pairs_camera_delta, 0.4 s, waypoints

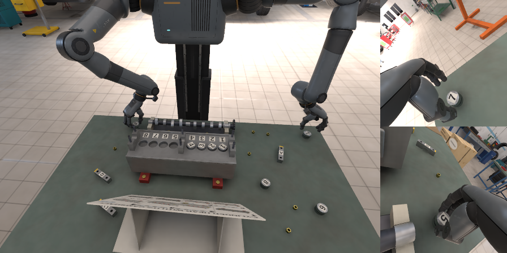R -285 -15 1006, 2 72 69, -77 45 -45, 26, tips 16 27 123, 26 70 124, 6 70 124, -13 40 62. L 581 5 914, 2 72 69, -100 -5 8, 60, tips 17 -8 124, 27 -85 125, 6 -85 125, -13 -40 66. Base. Camera 704, -2 -72 -69

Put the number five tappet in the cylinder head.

R: position x=+14 y=-45 z=-67 rotation rx=-0.1 ry=-5.6 rz=-5.5 grip=-15 thumb thumb_x=+2 thumb_y=+13 thumb_z=-4 index index_x=-1 index_y=-7 index_z=-2 middle middle_x=+0 middle_y=-8 middle_z=-2 ring ring_x=+0 ring_y=+0 ring_z=-4 | L: position x=+0 y=+0 z=+0 grip=+1 thumb thumb_x=+0 thumb_y=+0 thumb_z=+0 index index_x=+0 index_y=+0 index_z=+0 middle middle_x=+0 middle_y=+0 middle_z=+0 ring ring_x=+0 ring_y=+0 ring_z=+0 | base forward=+0 left=+0 turn_left=+0.0
